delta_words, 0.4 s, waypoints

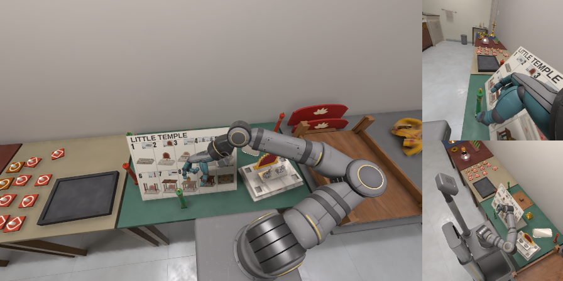R -57 514 250, -19 83 -52, -92 4 40, 34, tips 13 8 105, 13 71 105, 5 37 62. Base. Camera 712, 0 78 63, 100 0 0

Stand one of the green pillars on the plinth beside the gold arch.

R left 52 down 8 near 20 tipnear 1 ccw 6 tipleft 3 close 1t500500500m500500500 B500500500
